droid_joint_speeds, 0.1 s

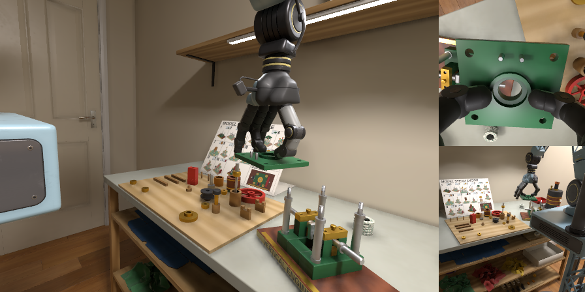R joints 24 21 14 124 -9 36 -70, 566 -112 1014, 0 -1 -100, 40 92 -1, 40, tips 0 -35 160, 30 95 176, 0 29 161, -30 95 176. Torso joints 546. Camera 132 -349 1096, 73 66 -15, 68 -74 5

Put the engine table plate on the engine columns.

[0.35, 0.12, -0.11, -0.21, 0.03, 0.06, -0.37, 0.83, 0.000, 0.000, 0.000, 0.000, 0.000, 0.000, 0.000, 0.000, 0.000, 0.000, 0.000, 0.000, 0.000]
